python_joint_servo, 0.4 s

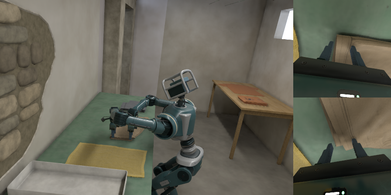R joints 96 -16 -93 80 -86 92 -109, 340 156 37, 4 -10 -99, 42 -90 11, 56. L joints 114 49 -119 105 -76 70 75, 463 217 37, 4 -10 -99, 42 -90 11, 50. Torso joints 259. Base. Camera -421 1470 866, 43 -85 -31, -87 -47 10
right.servo_j([1.672, -0.279, -1.631, 1.398, -1.493, 1.601, -1.909])
right.gripper.move(0.056)
left.servo_j([1.985, 0.849, -2.083, 1.827, -1.320, 1.217, 1.310])
left.gripper.move(0.050)
torso.move(0.259)
base.move(0.000, 0.000, 0.000)

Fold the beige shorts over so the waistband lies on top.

right.servo_j([1.649, -0.275, -1.651, 1.403, -1.512, 1.575, -1.906])
left.servo_j([1.963, 0.846, -2.095, 1.835, -1.351, 1.193, 1.325])
